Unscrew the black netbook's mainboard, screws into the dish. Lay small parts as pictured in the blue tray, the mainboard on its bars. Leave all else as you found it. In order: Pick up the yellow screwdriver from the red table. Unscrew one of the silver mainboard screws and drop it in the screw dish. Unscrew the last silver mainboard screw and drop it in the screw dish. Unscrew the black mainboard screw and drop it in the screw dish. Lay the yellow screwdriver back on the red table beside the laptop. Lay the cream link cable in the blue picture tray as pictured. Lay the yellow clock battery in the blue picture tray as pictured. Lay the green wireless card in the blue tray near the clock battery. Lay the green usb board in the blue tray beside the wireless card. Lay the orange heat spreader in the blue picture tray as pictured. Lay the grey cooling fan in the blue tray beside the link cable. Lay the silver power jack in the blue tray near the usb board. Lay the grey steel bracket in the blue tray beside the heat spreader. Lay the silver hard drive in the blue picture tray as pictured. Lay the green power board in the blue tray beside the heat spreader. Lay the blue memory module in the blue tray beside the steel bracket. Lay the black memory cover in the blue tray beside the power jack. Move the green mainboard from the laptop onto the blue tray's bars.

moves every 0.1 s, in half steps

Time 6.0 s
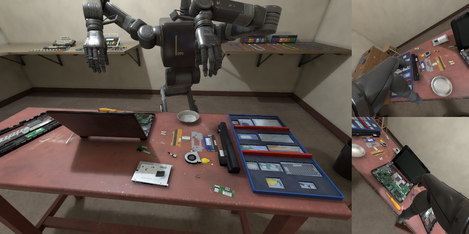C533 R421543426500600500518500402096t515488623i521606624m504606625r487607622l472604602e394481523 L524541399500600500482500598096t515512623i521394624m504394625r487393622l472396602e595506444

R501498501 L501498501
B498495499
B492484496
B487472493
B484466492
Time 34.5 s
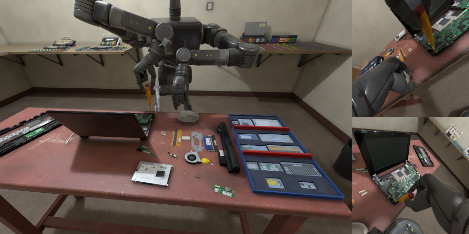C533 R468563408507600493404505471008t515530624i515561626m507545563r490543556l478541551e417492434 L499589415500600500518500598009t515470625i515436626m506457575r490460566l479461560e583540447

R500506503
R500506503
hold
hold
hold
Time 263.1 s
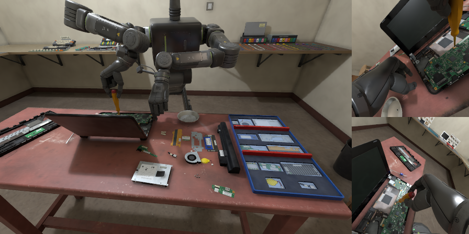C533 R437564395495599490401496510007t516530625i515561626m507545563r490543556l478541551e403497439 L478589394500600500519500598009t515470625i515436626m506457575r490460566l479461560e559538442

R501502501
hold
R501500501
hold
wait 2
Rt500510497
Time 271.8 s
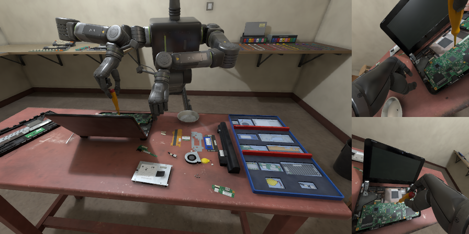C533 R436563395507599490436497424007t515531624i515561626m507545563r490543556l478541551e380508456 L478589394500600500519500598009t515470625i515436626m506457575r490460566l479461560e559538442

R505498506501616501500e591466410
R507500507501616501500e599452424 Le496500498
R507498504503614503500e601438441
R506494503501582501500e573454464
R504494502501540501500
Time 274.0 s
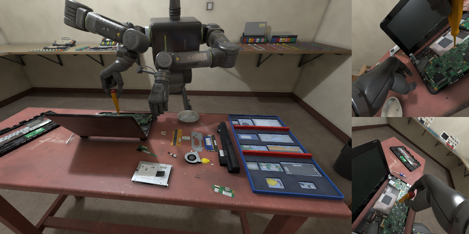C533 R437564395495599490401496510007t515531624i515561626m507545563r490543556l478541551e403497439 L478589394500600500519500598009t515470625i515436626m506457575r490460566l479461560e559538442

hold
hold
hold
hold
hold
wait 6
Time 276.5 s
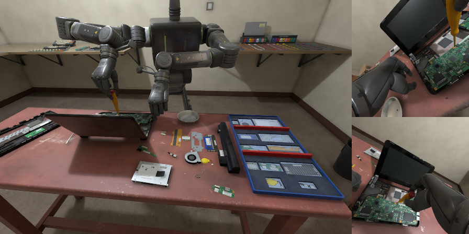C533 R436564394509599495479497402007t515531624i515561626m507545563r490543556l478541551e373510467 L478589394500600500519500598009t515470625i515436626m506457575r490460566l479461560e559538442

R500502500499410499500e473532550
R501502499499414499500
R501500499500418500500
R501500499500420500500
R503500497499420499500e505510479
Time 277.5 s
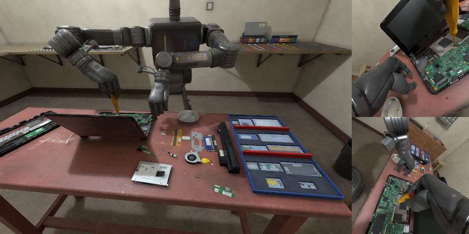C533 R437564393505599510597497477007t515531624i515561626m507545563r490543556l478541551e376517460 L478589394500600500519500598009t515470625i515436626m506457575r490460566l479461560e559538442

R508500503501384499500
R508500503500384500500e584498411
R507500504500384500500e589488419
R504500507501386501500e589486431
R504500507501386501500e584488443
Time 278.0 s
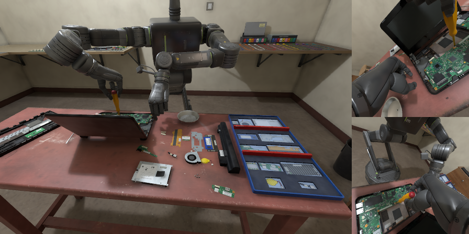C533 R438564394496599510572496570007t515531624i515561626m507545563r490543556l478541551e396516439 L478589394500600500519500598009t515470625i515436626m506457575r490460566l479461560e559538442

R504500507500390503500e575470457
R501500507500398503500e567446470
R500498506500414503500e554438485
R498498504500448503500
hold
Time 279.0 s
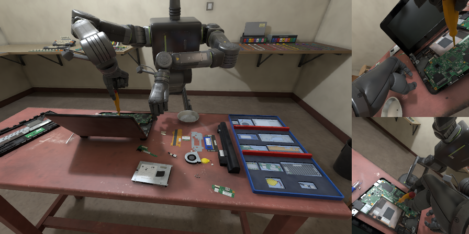C533 R438564395490599504500496600007t515531624i515561626m507545563r490543556l478541551e410505433 L478589394500600500519500598009t515470625i515436626m506457575r490460566l479461560e559538442

hold
hold
hold
R500494503e504494499
R500490503499508501500e503490500
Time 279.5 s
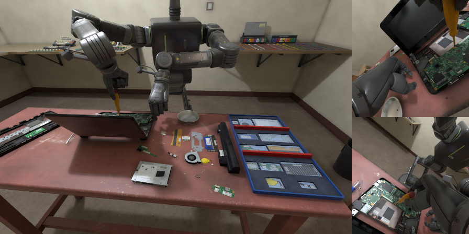C533 R438564395490599504500496600007t515531624i515561626m507545563r490543556l478541551e410505433 L478589394500600500519500598009t515470625i515436626m506457575r490460566l479461560e559538442

R500490500499546501500e490498504
R500492497499586501500e470504515
R497496497500610500500e450510522
R499496499500614500500
R497496500500614500500e415522552
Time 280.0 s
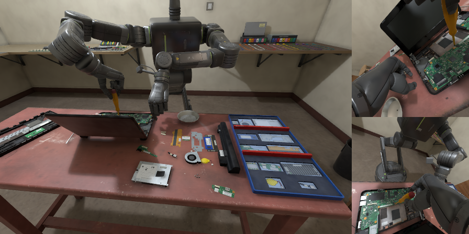C533 R438563394495599510571496570007t515531624i515561626m507545563r490543556l478541551e401505438 L478589394500600500519500598009t515470625i515436626m506457575r490460566l479461560e559538442

R499496501500614500500e406530566
R497498500500616500500
R497496500500614500500
R497494503497614500500
R497496503497614500500e433508593 Le499500501
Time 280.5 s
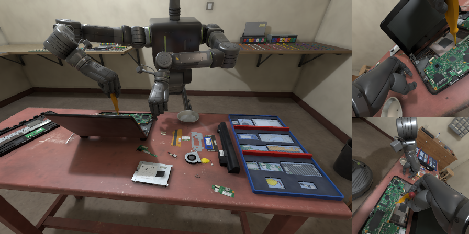C533 R437564393505599510597497477007t515531624i515561626m507545563r490543556l478541551e379511458 L478589394500600500519500598009t515470625i515436626m506457575r490460566l479461560e559538442

R498496504499602499500
R498496504499592499500
R498498504500584500500
R501498504500580500500
R503498506500580500500
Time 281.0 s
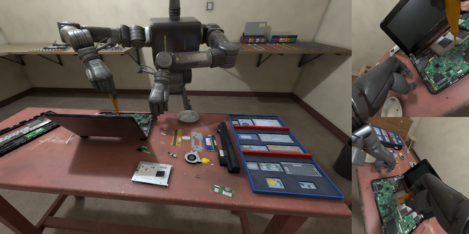C533 R436564394511599503553497415007t515531624i515561626m507545563r490543556l478541551e370513473 L478589394500600500519500598009t515470625i515436626m506457575r490460566l479461560e559538442

R500496506499580501500e494516508
R500496506499584501500 Le496494498
R498498504500590500500e511504473 Le497492500
R501494504500596500500
R501500504500604500500
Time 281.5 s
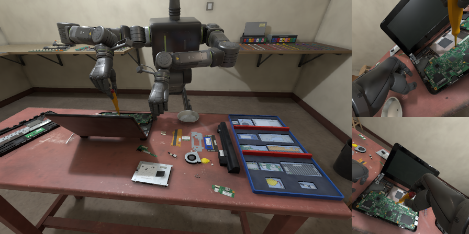C533 R436564395510599495479497402007t515531624i515561626m507545563r490543556l478541551e371514470 L478589394500600500519500598009t515470625i515436626m506457575r490460566l479461560e559538442

R503494503499610501500e558458413
R504496504500614503500
R504496504501614501500e590460402
R505498506501614501500e593466412
R505498506501614501500e596458427
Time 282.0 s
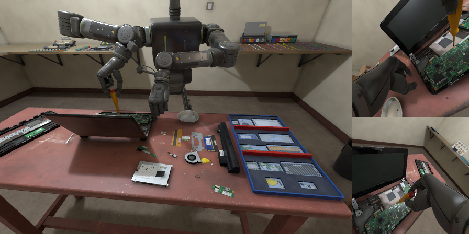C533 R436564395501599488407497463007t515531624i515561626m507545563r490543556l478541551e389504448 L478589394500600500519500598009t515470625i515436626m506457575r490460566l479461560e559538442

R507498504503614503500e598444441
R506494503501586501500e576448464
R503494503501540501500
R500494503500510500500
hold
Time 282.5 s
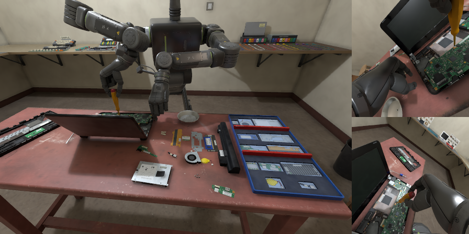C533 R437563395495599489401496511007t515531624i515561626m507545563r490543556l478541551e403496440 L478589394500600500519500598009t515470625i515436626m506457575r490460566l479461560e559538442

hold
hold
hold
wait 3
R500498503
R500502503
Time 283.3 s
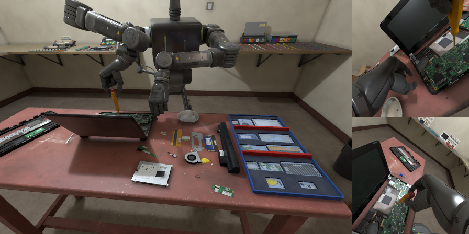C533 R437563395495599490401496510007t515531624i515561626m507545563r490543556l478541551e403496440 L478589394500600500519500598009t515470625i515436626m506457575r490460566l479461560e559538442

R500506503
hold
hold
hold
R501500501
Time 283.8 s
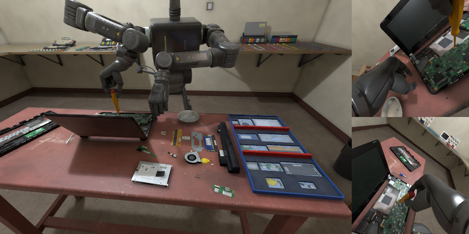C533 R436564395495599489401496510007t515531624i515561626m507545563r490543556l478541551e403496440 L478589394500600500519500598009t515470625i515436626m506457575r490460566l479461560e559538442

hold
hold
hold
hold
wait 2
R500500503500456500500
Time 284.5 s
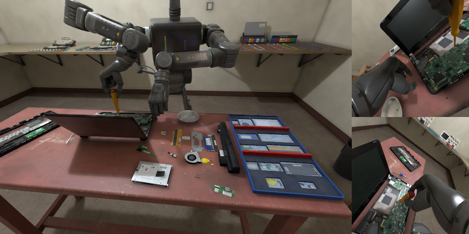C533 R436564395495599489401496510007t515531624i515561626m507545563r490543556l478541551e403496440 L478589394500600500519500598009t515470625i515436626m506457575r490460566l479461560e559538442

R499500501500412500500e445498541
R496500501500388500500
R497500500500384500500
R499500499500384500500
R500500497500384500500
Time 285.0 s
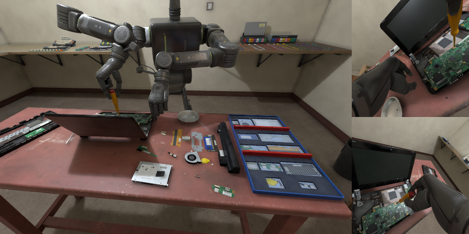C533 R436564395505599490429497429007t515531624i515561626m507545563r490543556l478541551e384500455 L478589394500600500519500598009t515470625i515436626m506457575r490460566l479461560e559538442

R501500499500390500500
R501500499499392499500
R503500500499400499500
R501500499499408499500
R503502500499414499500
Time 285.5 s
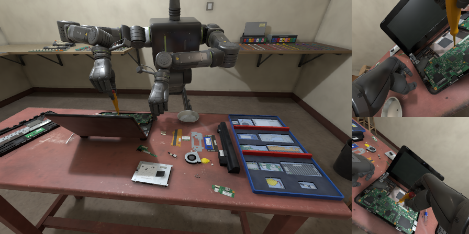C533 R436564394511599499511498401007t515531624i515561626m507545563r490543556l478541551e370513472 L478589394500600500519500598009t515470625i515436626m506457575r490460566l479461560e559538442

R503502500499414499500
R503500500499416499500
R503500497499416499500
R504500499499416499500e514514465 Le499500501
R506500500499412499500e523522451
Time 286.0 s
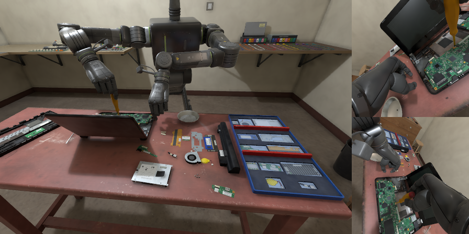C533 R437564393509599506574497433007t515531624i515561626m507545563r490543556l478541551e371515470 L478589394500600500519500598009t515470625i515436626m506457575r490460566l479461560e559538442

R506500503500404500500
R506500503500394500500
R507500504501386499500
R507500504501384499500
R508500506501384499500e585496409
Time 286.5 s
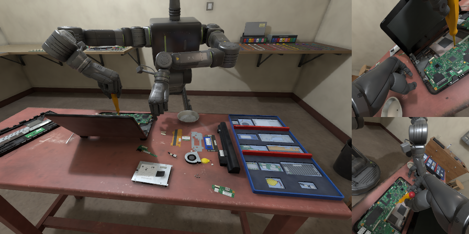C533 R437564394501599511598497518007t515531624i515561626m507545563r490543556l478541551e383517451 L478589393500600500519500598009t515470625i515436626m506457575r490460566l479461560e559538442

R507500507500384500500e587486421
R504500507500384500500e587484432
R501500507500384500500e581490443
R503500506501388501500e578470454
R503500506501396501500e570444470
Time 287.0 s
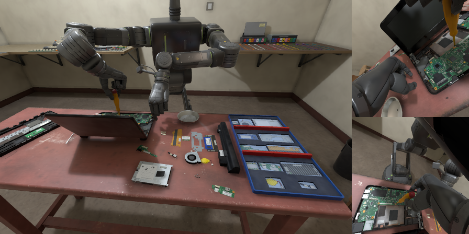C533 R438564395492599507538496592007t515531624i515561626m507545563r490543556l478541551e403513435 L478589394500600500519500598009t515470625i515436626m506457575r490460566l479461560e559538442

R501498507501416501500e551444485
R500498506501452501500
hold
R499500501
hold
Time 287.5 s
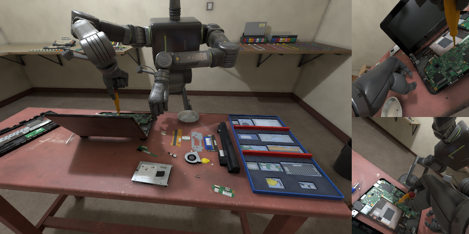C533 R438564395489599504500496600007t515531624i515561626m507545563r490543556l478541551e410506433 L478589394500600500519500598009t515470625i515436626m506457575r490460566l479461560e559538442

hold
hold
hold
hold
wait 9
R503494503e507490499
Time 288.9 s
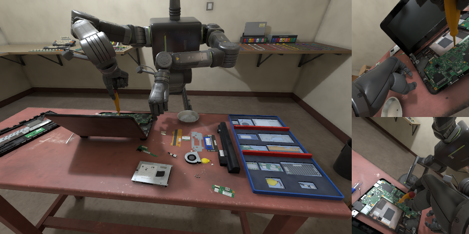C533 R438564395489599504500496600007t515531624i515561626m507545563r490543556l478541551e410506433 L478589394500600500519500598009t515470625i515436626m506457575r490460566l479461560e559538442

R503490503500506500500
R503490500499544501500
R501494499499586501500e467510514
R499498499500610500500
R499496499499614499500
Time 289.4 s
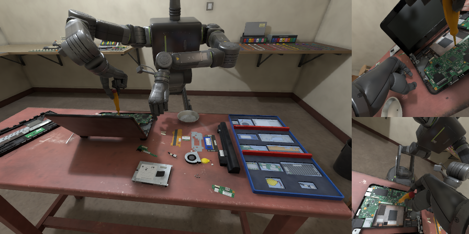C533 R438564395491599509547496588007t515531624i515561626m507545563r490543556l478541551e404506436 L478589393500600500519500598009t515470625i515436626m506457575r490460566l479461560e559538442

R499496499499616499500
R500496500500614500500e412524564
R500496500500614500500
R497496500499614499500
R497496500497616500500
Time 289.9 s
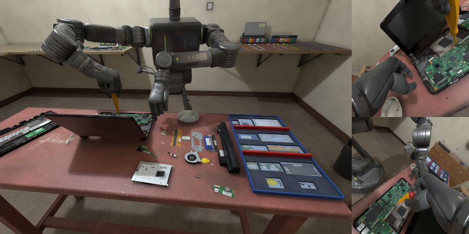C533 R437564394502599512600497508007t515531624i515561626m507545563r490543556l478541551e382510453 L478589394500600500519500598009t515470625i515436626m506457575r490460566l479461560e559538442

R499496501499614499500e435508591 Le499500501
R500496503499602499500
R500496503497590500500
R498498504499584501500
R500496506500582500500
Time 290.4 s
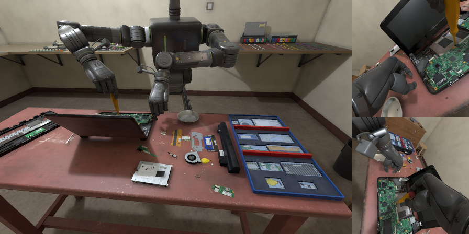C533 R437564394510599505570497428007t515531624i515561626m507545563r490543556l478541551e370513471 L478589394500600500519500598009t515470625i515436626m506457575r490460566l479461560e559538442

R500496506500580500500
R500496503500582500500e496516507 Le497500500
R500498503500584500500
R500498503500588500500
R500494503499594501500
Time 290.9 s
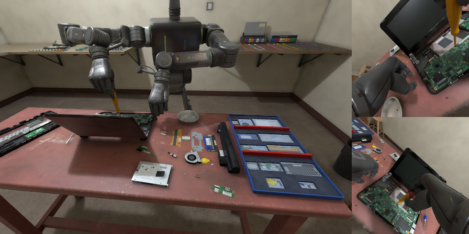C533 R436564394511599498505497400007t515531624i515561626m507545563r490543556l478541551e370514472 L478589394500600500519500598009t515470625i515436626m506457575r490460566l479461560e559538442

R501496504499604501500
R501496504499610501500
R503498506500614500500
R503498506501616501500
R505498506501616501500e592470408
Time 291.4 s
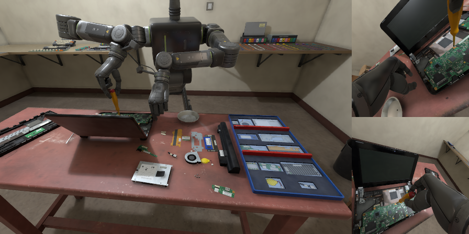C533 R436563395505599489422497438007t515531624i515561626m507545563r490543556l478541551e384506452 L478589394500600500519500598009t515470625i515436626m506457575r490460566l479461560e559538442

R505498506503614503500e597452425 Le497498500
R505498506503614503500e595440444
R504494504501584501500e573454464
R503494503500540500500
R500496503500510500500
